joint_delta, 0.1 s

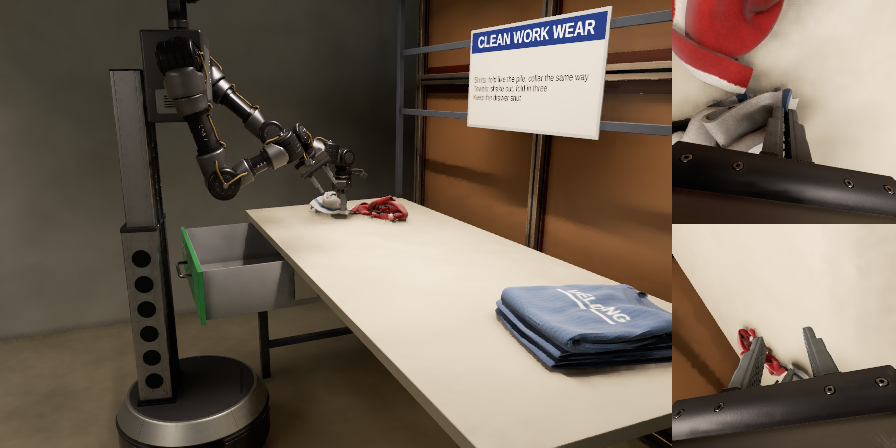R joints 11 -5 -11 111 -53 -87 -34, 516 -76 1017, 53 19 -83, -83 -10 -55, 44. L joints 42 -7 5 36 34 -75 -55, 630 243 862, 1 1 -100, -38 -93 -1, 4. Torso joints 944. Base. Camera 261 -1898 1340, 15 96 -24, 99 -16 -1

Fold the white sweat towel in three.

R494502507505502515502500 L479496481557535476486496
